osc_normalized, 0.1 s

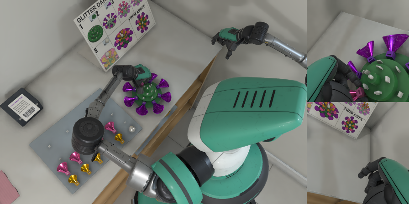R 387 -331 1032, -1 -1 -100, 100 -1 -1, 52, tips 15 1 125, 15 92 126, 6 43 74, -10 40 66, -22 39 59. L 518 -19 846, 5 0 -100, 0 100 0, 11, tips 16 -28 123, 16 -64 124, 7 -44 66, -10 -41 59, -22 -40 53. Camera 27 384 1938, 31 -32 -89, -59 -80 8

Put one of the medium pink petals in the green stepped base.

[0.000, 0.000, 0.000, 0.000, 0.000, 0.000, -0.08, 0.000, 0.000, 0.000, 0.000, 0.000, 0.000, 0.000, 0.000, 0.000, 0.000, 0.000, 0.000, 0.000, 0.000, 0.000, -0.001, 0.000, 0.002, 0.000, 0.000, 0.000, 0.62, -0.003, -0.006, 0.002, 0.000, 0.000, 0.000, 0.000, -0.004, 0.016, 0.000, 0.004, 0.022, 0.000, 0.003, 0.006]
